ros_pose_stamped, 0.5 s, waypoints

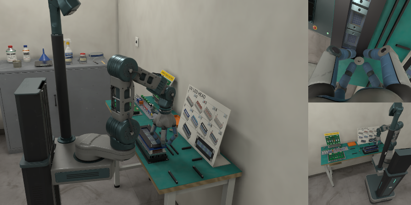R 420 36 99, 0 0 -100, 94 -33 0, 31, tips 0 -25 157, 26 0 157, 0 25 157, -25 0 157. Base. Camera 92 -1200 792, 20 91 -36, 98 -20 3
pose: {position: {x: 0.4196, y: 0.0361, z: 0.0987}, orientation: {x: 0.815, y: 0.579, z: 0.000, w: 0.002}}
gripper: {position: 0.0314}
thumb: {thumb_x: 0.0000, thumb_y: -0.0252, thumb_z: 0.1571}
index: {index_x: 0.0256, index_y: 0.0000, index_z: 0.1572}
middle: {middle_x: 0.0000, middle_y: 0.0252, middle_z: 0.1572}
ring: {ring_x: -0.0251, ring_y: 0.0000, ring_z: 0.1573}
base: {forward: 0.0000, left: 0.0000, turn_left: 0.000}

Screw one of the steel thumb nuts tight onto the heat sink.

pose: {position: {x: 0.4194, y: 0.0356, z: 0.0991}, orientation: {x: 0.852, y: 0.524, z: 0.003, w: 0.000}}
gripper: {position: 0.0212}
thumb: {thumb_x: 0.0000, thumb_y: -0.0194, thumb_z: 0.1571}
index: {index_x: 0.0202, index_y: 0.0000, index_z: 0.1572}
middle: {middle_x: 0.0000, middle_y: 0.0197, middle_z: 0.1572}
ring: {ring_x: -0.0201, ring_y: 0.0000, ring_z: 0.1573}
